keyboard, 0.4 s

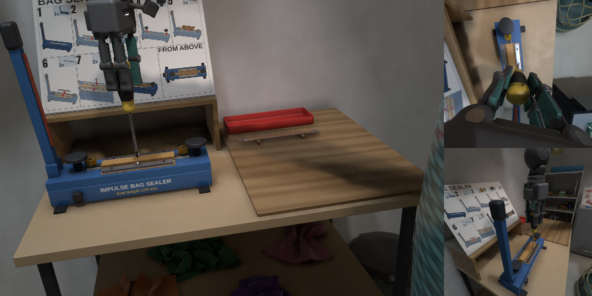R -204 182 792, 0 100 1, -24 1 -97, 31. Base. Camera 435, -3 40 92, 100 7 0

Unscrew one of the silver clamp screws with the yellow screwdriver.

> a1 f4 s1 x31
